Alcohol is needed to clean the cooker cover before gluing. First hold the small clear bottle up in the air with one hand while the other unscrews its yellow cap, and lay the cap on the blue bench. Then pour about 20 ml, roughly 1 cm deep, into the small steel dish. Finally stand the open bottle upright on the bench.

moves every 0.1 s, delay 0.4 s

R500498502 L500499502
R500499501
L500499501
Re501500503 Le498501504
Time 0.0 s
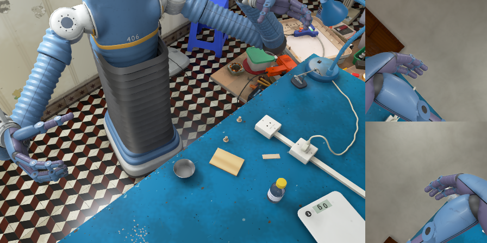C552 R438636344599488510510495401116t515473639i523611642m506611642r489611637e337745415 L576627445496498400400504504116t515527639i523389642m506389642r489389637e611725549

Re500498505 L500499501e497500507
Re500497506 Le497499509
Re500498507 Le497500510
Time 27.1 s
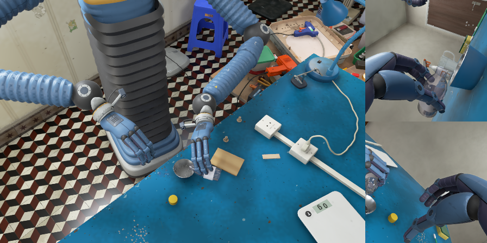C552 R473691369540585466563448442061t515504644i523579642m506579642r490580637e315641414 L521715371522556420534573560040t515483645i524427643m506429643r490435637e583702533

L499497501499500498500
hold
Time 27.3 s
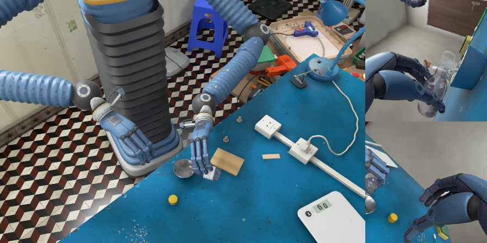C552 R473691369540585466563448442061t515504644i523579642m506579642r490580637e315641414 L522715371523555419535573559040t515483645i524427643m506429643r490435637e583702533

L501499501501500502500
L503499501502500507500
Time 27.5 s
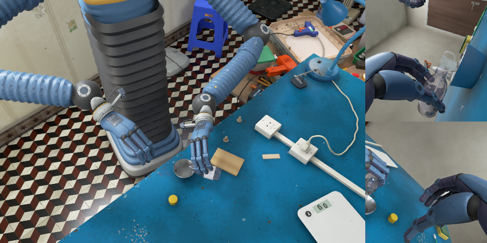C552 R473691369540585466563448442061t515504644i523579642m506579642r490580637e315641414 L521715371524554419536572559040t515483645i524427643m506429643r490435637e583702532

L503499501503500512500
L503499501504500515500
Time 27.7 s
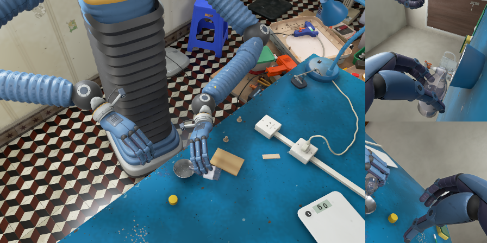C552 R473691369540585466563448442061t515504644i523579642m506579642r490580637e315641414 L521715371524553419537572559040t515483645i524427643m506429643r490435637e583702532

L502495501505500516500
L502490501505500517500e504492497
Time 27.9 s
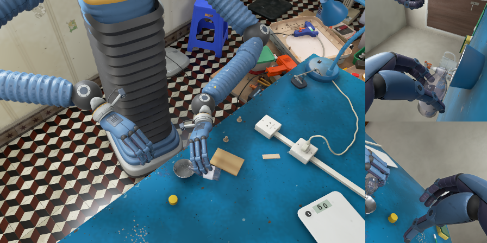C552 R473691369540585466563448442061t515504644i523579642m506579642r490580637e315641414 L521715371523555420535572559040t515483645i524427643m506429643r490435637e583702533

L503488501505500517500e504491497
L504488501505500516500e504492498
